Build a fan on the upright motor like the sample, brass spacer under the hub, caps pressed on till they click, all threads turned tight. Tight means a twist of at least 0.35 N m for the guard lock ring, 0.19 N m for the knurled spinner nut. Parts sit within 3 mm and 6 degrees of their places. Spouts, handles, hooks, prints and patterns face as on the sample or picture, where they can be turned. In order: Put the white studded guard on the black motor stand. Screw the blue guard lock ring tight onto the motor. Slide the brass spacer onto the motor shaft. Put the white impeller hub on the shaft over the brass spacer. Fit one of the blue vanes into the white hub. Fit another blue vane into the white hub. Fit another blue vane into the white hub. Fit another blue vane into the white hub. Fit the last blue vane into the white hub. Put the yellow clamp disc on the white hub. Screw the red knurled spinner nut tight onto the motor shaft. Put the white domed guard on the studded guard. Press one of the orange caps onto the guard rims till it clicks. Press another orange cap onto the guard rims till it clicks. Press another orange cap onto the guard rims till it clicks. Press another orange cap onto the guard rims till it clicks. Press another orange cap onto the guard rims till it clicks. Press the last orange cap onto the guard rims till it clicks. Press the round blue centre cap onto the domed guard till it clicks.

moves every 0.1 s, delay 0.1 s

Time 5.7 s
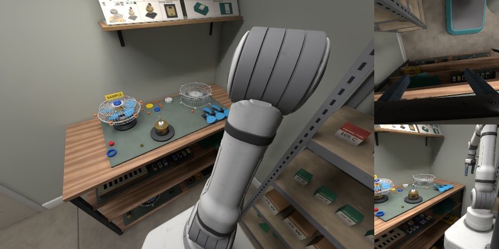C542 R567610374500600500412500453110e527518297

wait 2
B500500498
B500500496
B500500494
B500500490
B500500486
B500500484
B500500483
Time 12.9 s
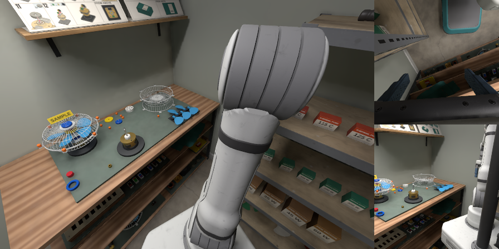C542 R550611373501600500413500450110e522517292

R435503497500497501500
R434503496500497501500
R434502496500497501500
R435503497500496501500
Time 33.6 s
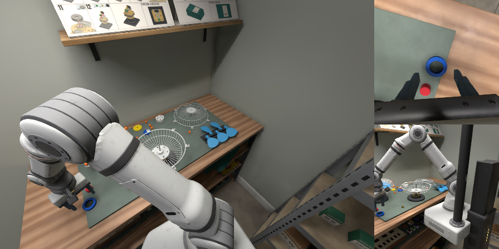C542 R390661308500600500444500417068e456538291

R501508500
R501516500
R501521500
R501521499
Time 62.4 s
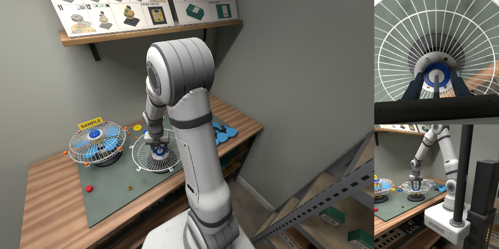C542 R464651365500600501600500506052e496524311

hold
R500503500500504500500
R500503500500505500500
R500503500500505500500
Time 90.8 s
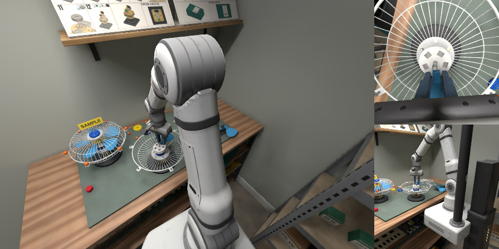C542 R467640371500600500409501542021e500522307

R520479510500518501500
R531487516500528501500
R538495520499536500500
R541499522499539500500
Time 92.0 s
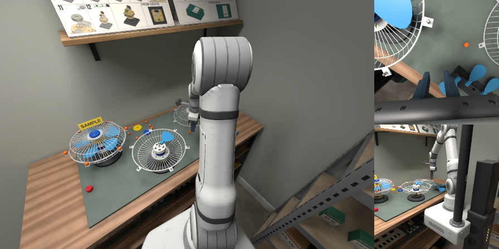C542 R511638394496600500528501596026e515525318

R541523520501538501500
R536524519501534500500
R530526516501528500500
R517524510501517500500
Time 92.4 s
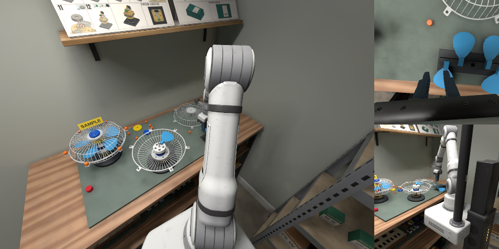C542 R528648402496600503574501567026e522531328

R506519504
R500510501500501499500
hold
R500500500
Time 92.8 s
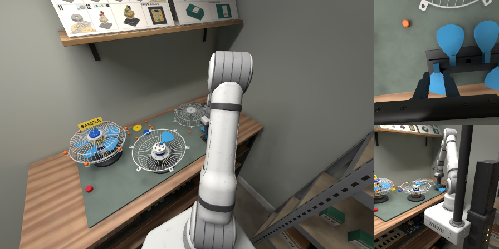C542 R532656405497600504584500554026e524535335

hold
R500501500
R500508500
R500515500500499500500
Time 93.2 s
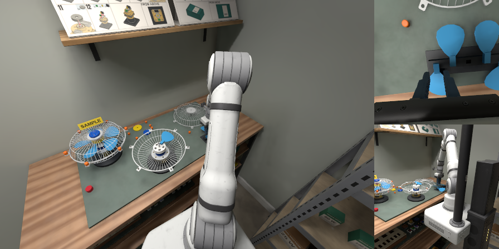C542 R532657405497600504584500554026e524535335

R500520500
R500521500
R500517500
R500512500
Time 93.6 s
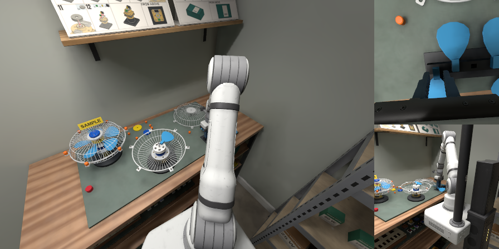C542 R532665405497600504583500555026e525538339

R500506500
hold
hold
R500500500500500500474
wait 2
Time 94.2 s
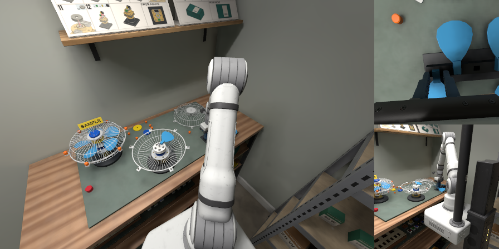C542 R532667405497600504583500555026e525540341

hold
hold
hold
hold
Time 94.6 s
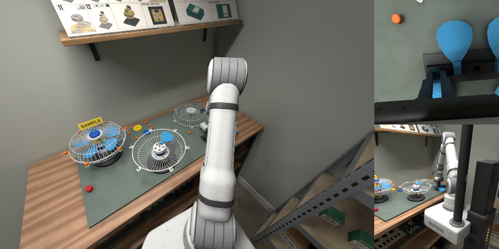C542 R532667405497600504583500555013e525540341

hold
R500491500
R498480499500499500500
R490467493501496500500
R480458486500492500500
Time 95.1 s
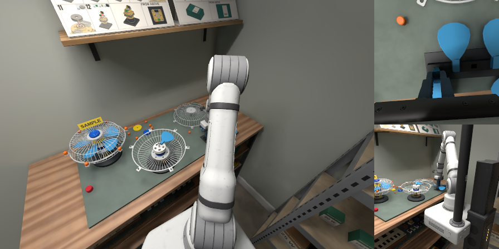C542 R531662405497600504583500556013e525538339

R468454478499487499500
R458454472499483499500
R454454469499481500500
R453455468499481500500
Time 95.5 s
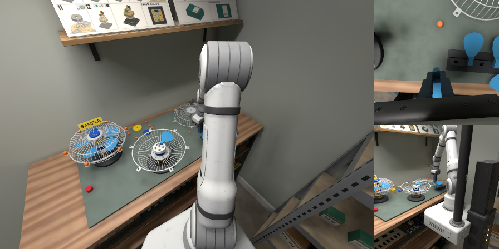C542 R517642395498600504569499572013e518527323

R450463466498480500500
R446472464498478499500
R442484462499477499500
R441494461499477499500
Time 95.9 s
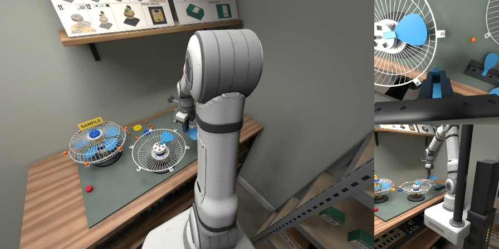C542 R495628381499600502544499590013e512520304

R445501463499478500500
R452505468499480500500
R468511479499487500500
R484515489499494500500
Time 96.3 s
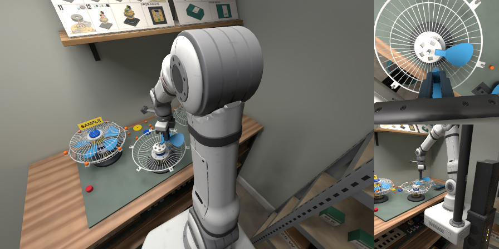C542 R473628366500600501515499599013e508518296

R495511497
hold
R499500500
hold
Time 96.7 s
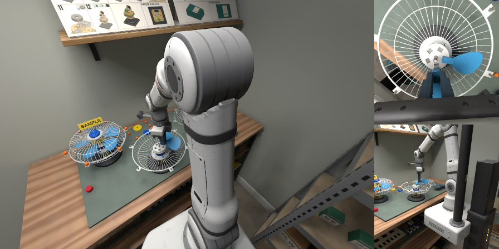C542 R471632364500600500513500599013e506519297

hold
hold
R501507500500499500500
R501514501500498500500
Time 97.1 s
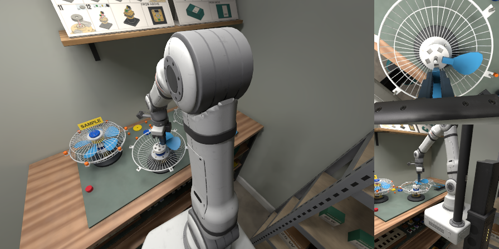C542 R471632364500600500513500599013e505519298

R500516501
R500514500
R500512500
R500510500
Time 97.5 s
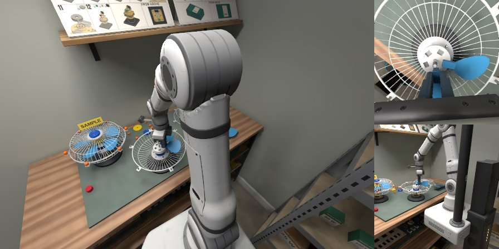C542 R471639365500600500511500599013e504520301

R500506500
hold
hold
R500500500500500500510
R500500500500500500508
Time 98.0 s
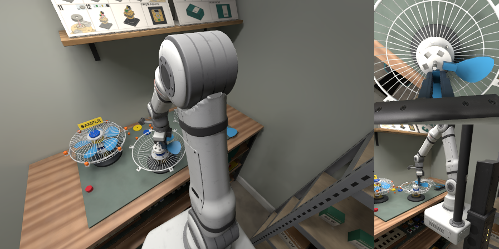C542 R471641365500600500511500599013e503520303

hold
hold
hold
hold
R500491500
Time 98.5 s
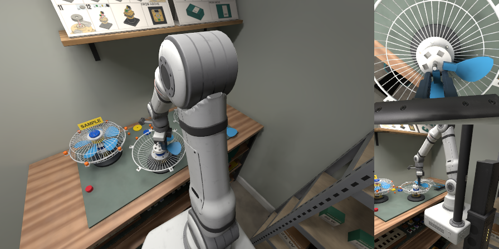C542 R471641365500600500511500599021e503520303

R502482502500500500505
R513477508500503500500
R526479517500507501500
R540487526500511501500
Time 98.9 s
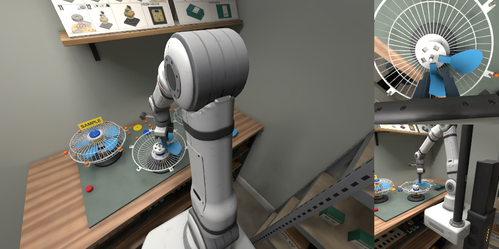C542 R475634367500600500514500599026e505519300

R550495533500513500500
R555500536500514500500
R556501537501514500500
R556501537501514500500
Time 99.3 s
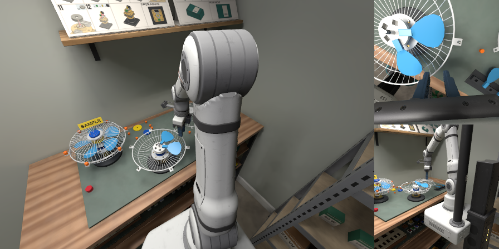C542 R496632381498600500533500594026e510520304

R556501536501514500500
R555505536500515500500
R555509536500515500500
R554515536501514500500
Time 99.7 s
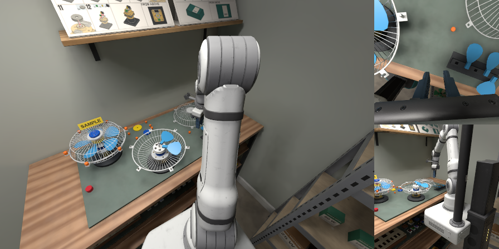C542 R519633396497600501552501585026e517524315

R554519536501514500500
R553520535501514500500
R553521535501514500500
R553521535501514500500
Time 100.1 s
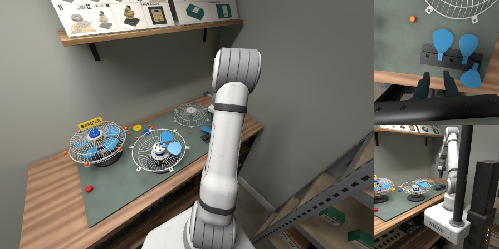C542 R542640411497600502569501573026e526532330

R552522535501513500500
R546523531501512499500
R537524525501510499500
R521522516501506500500
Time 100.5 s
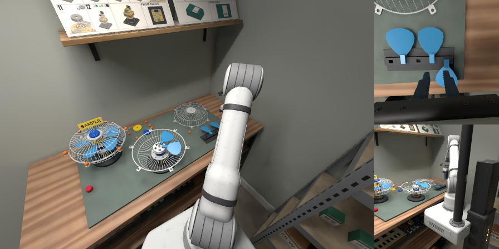C542 R563650424497600503581501559026e538545343

R508520507
R501512502
hold
hold
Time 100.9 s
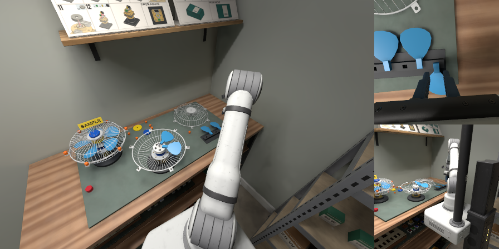C542 R567656428497600504583500556026e542551349

hold
R499508500500500499500
R499517500
R500522501
R500521501500501500500
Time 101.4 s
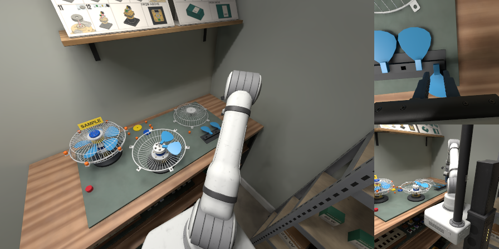C542 R566660428498600504583500556026e542553350

R500517500
R499512500
R500506500
hold
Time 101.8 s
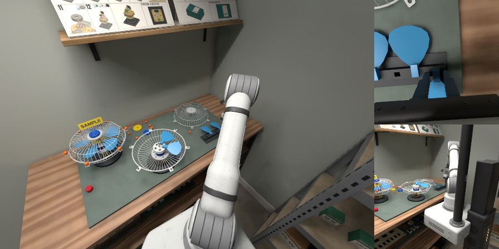C542 R566667428498600504583500555026e542556353

hold
R500499500500500500474
hold
hold
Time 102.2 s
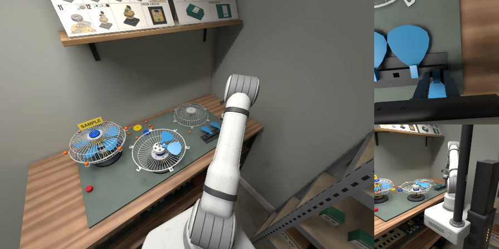C542 R566668428498600504583500555025e543557353

hold
R500500500
hold
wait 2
R500491500
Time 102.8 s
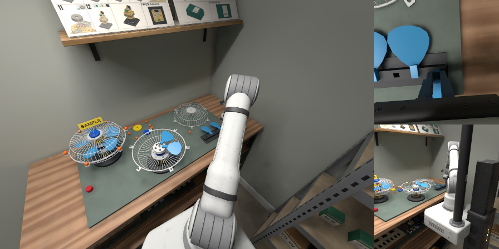C542 R566668428498600504583500555013e542557353

R498481499500498500500
R490471495500491500500
R480466489500482500500
R469466482500472500500
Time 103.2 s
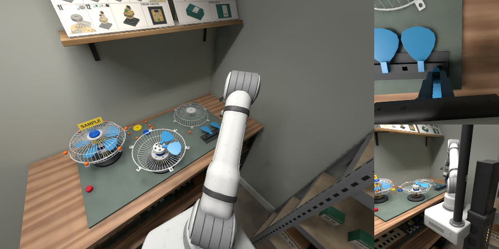C542 R563659427497600504578500563013e541552350

R460469478500464500500
R456471476499461499500
R456472476499460499500
R456472476499460500500
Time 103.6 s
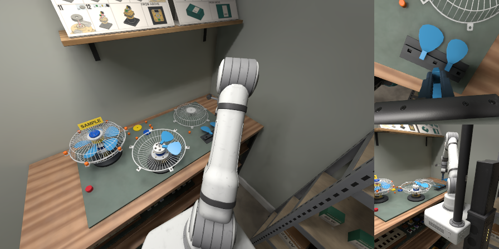C542 R547645417497600502536499593013e532540340

R456472476499460500500
R456471476499460500500
R456472476500460500500
R456474476500460500500
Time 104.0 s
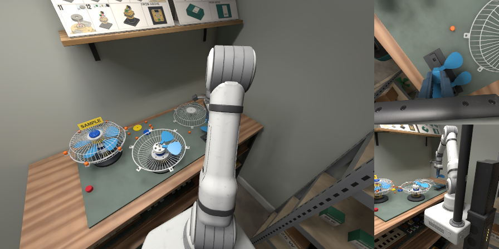C542 R528633407497600500477499597013e522530328

R456477476500461500500
R456483477500461500500
R457490477500460500500
R457497476500460500500
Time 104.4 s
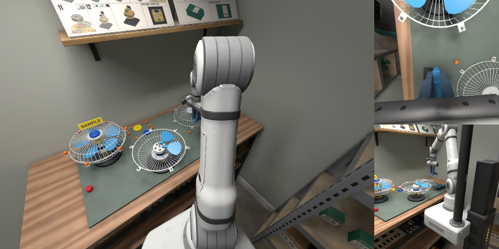C542 R509625397498600499427499568013e515524316

R456502476500460500500
R456503476500460500500
R457503477500460500500
R457503476500461500500
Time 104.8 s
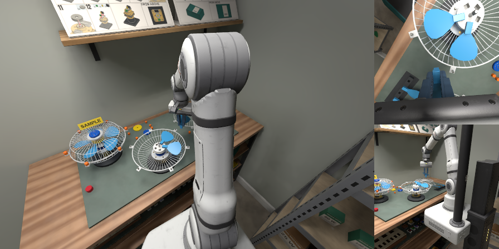C542 R490625387500600499401500514013e510521309

R456503476500461500500
R456502476501460501500
R457503477500461501500
R461505478500465501500
